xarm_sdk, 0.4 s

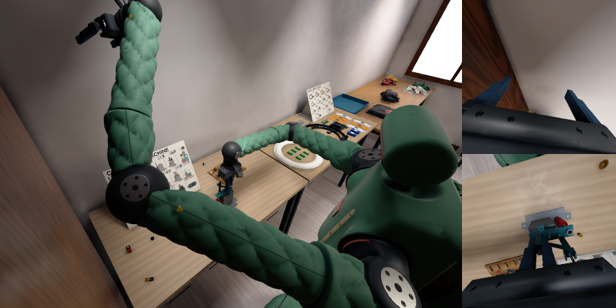R 625 -153 160, 0 0 -100, 34 94 0, 12. L 1009 75 789, 87 18 -47, 7 -97 -24, 110. Base. Camera 297 570 950, 33 -73 -60, -89 -46 6
right.set_servo_cartesian([625.3, -153.0, 160.4, -179.9, 0.1, 159.8])
right.set_gripper_position(90)
left.set_servo_cartesian([1008.7, 74.9, 789.4, -153.0, -58.5, -19.3])
left.set_gripper_position(850)
base.move(0.0, 0.0, 0.0)

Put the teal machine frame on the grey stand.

right.set_servo_cartesian([624.9, -152.7, 155.4, -179.9, 0.1, 160.0])
right.set_gripper_position(1)
left.set_servo_cartesian([1008.8, 75.0, 789.3, -153.1, -58.5, -19.2])
base.move(0.0, 0.1, 0.0)
